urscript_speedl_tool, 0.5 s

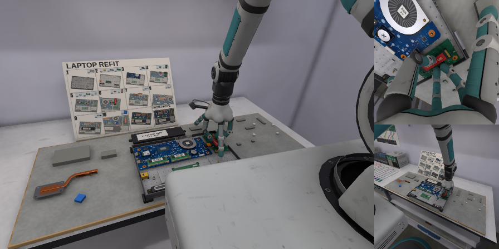R 131 454 659, 0 100 0, 93 0 36, 17, tips 0 -17 146, 105 -34 136, 9 13 146, -9 13 146, -106 -34 136. Base. Camera 501, 3 52 85, 100 -5 0

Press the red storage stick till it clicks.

speedl(in_tool([-0.010, 0.026, -0.013, -0.26, 0.00, 0.00]), a=5)
rq_move(216)
set_thumb([0.000, 0.000, 0.000])
set_index([0.010, -0.002, -0.010])
set_middle([0.000, 0.000, 0.000])
set_ring([0.000, 0.000, 0.000])
set_little([0.000, 0.000, 0.000])
set_base([0.000, 0.000, 0.000])
